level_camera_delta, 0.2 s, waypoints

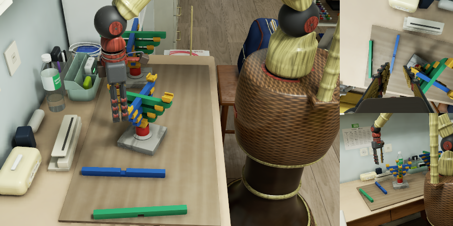R -149 684 902, 0 100 0, -22 0 98, 41. Camera 955, 0 61 79, 100 0 0

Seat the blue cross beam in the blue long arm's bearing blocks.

R498527490499517500500
